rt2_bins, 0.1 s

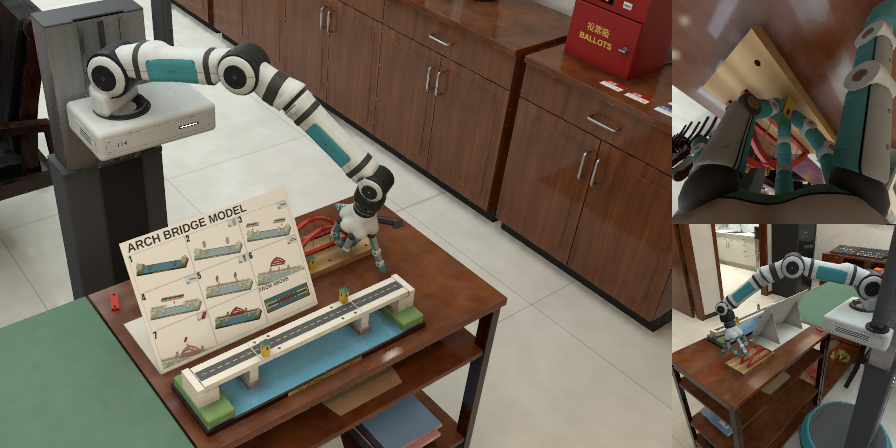R 552 379 47, -34 0 -94, -1 -100 0, 13, tips 0 -15 147, 107 -35 134, 8 11 147, -8 12 146, -111 -36 131. Base. Camera 1838 -692 1310, -64 51 -58, 59 80 5

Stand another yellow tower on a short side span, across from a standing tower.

0 128 128 131 128 128 128 254 128 129 128 127 129 129 128 128 128 128 128 128 129 129 129 128 128 128
